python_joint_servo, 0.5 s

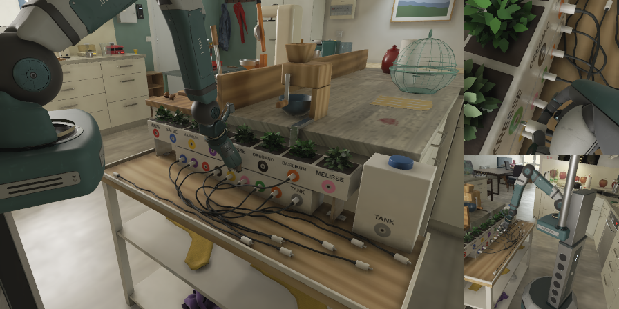R joints -23 48 119 -12 109, 521 228 104, 24 72 -65, 31 -69 -66, 3, tips 17 34 106, 20 58 109, 7 46 61. Torso joints 664. Base. Camera 143 -571 504, 40 83 -39, 90 -44 -1
arm.servo_j([-0.406, 0.845, 2.072, -0.202, 1.904])
arm.gripper.move(0.003)
arm.move_thumb(0.017, 0.034, 0.106)
arm.move_index(0.020, 0.058, 0.109)
arm.move_middle(0.007, 0.046, 0.061)
torso.move(0.664)
base.move(0.000, 0.000, 0.000)

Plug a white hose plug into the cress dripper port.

arm.servo_j([-0.407, 0.862, 2.021, -0.180, 1.917])
arm.gripper.move(0.000)
arm.move_thumb(0.020, 0.051, 0.097)
arm.move_index(0.022, 0.041, 0.097)
arm.move_middle(0.007, 0.045, 0.062)
